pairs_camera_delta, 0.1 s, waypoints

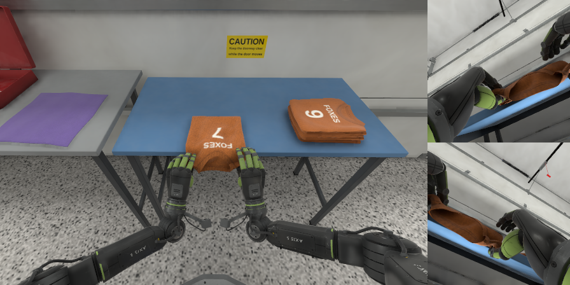R 85 53 644, -19 -68 71, 0 -72 -69, 55, tips 15 11 124, 21 80 125, 4 81 125, -12 81 122, -27 82 111. L -72 53 641, 19 -68 71, -2 72 69, 1, tips 16 -35 125, 21 -52 126, 6 -51 126, -12 -47 122, -28 -48 109. Base. Head 0 47. Camera 1271, 0 -68 -73

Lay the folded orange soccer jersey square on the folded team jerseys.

R: position x=+0 y=-1 z=-1 grip=-8 thumb thumb_x=+0 thumb_y=+4 thumb_z=+0 index index_x=+0 index_y=-5 index_z=+0 middle middle_x=+0 middle_y=-5 middle_z=+0 ring ring_x=+0 ring_y=-5 ring_z=+0 little little_x=-1 little_y=+8 little_z=-2 | L: position x=+1 y=+0 z=+1 rotation rx=+0.2 ry=+0.5 rz=+0.6 grip=-1 thumb thumb_x=+4 thumb_y=-40 thumb_z=-22 index index_x=-2 index_y=+24 index_z=-12 middle middle_x=-1 middle_y=+13 middle_z=-8 ring ring_x=+0 ring_y=+0 ring_z=+0 little little_x=+0 little_y=+0 little_z=+0 | base forward=+0 left=+0 turn_left=+0.0 | head pan=-1.1 tilt=+0.3
